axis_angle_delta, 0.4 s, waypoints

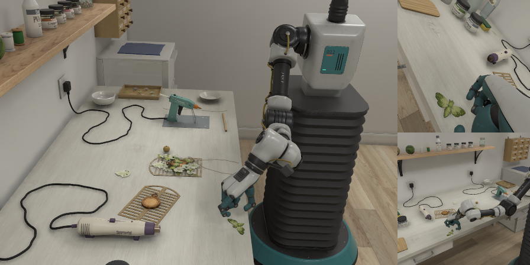R 637 -367 25, 0 0 -100, 51 -86 0, 29, tips 16 17 107, 16 78 108, 6 44 74, -10 40 66, -22 39 59. Camera 1586 -466 739, -90 -2 -44, -3 100 3

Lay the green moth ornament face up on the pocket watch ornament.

position: 1.6 0.5 -2.6; rotation: 0.11 0.06 -0.99 0.5; gripper: 3.0; thumb: 0.0 0.0 0.0; index: 0.0 0.0 0.0; middle: 0.0 0.0 0.0; ring: 0.0 0.0 -0.1; little: 0.0 0.0 0.0
